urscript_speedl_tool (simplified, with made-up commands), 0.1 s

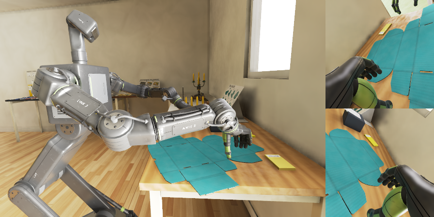R 253 277 591, 15 98 15, 69 -21 69, 64, tips 15 7 124, 21 86 126, 4 87 125, -12 87 122, -27 91 108. L 141 273 952, 13 99 -9, -82 16 54, 65, tips 15 -7 124, 21 -86 126, 4 -87 125, -12 -87 122, -27 -91 108. Base. Camera 360, -1 18 98, 100 4 0

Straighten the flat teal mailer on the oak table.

right: speedl(in_tool([0.003, -0.004, 0.021, 0.00, 0.00, 0.00]), a=5)
right: rq_move(107)
right: set_thumb([0.000, -0.037, -0.001])
right: set_index([0.000, 0.048, -0.001])
right: set_middle([0.000, 0.064, 0.000])
right: set_ring([0.000, 0.019, 0.000])
right: set_little([-0.005, -0.013, 0.002])
left: speedl(in_tool([-0.001, -0.002, 0.019, 0.03, -0.06, 0.01]), a=5)
left: rq_move(106)
left: set_thumb([0.000, 0.039, -0.001])
left: set_index([0.000, -0.050, -0.001])
left: set_middle([0.000, -0.063, 0.000])
left: set_ring([0.000, -0.023, 0.000])
left: set_little([-0.005, 0.013, 0.002])
set_base([0.000, 0.000, 0.00])
